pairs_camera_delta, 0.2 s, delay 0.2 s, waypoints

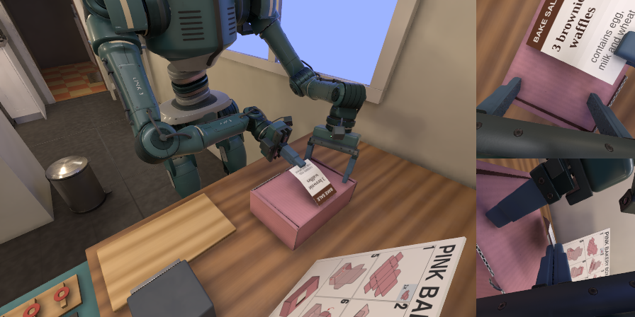R 163 15 590, 59 66 -47, 14 -66 -74, 0. L 247 35 631, -11 91 40, -79 -33 52, 100. Base. Camera 514, -3 -80 -60

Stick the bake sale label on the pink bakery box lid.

R: position x=-1 y=+18 z=+20 rotation rx=+0.2 ry=-0.2 rz=+0.2 | L: position x=-1 y=+9 z=+10 rotation rx=+0.1 ry=-0.5 rz=+0.0 | base forward=+0 left=+0 turn_left=+0.0
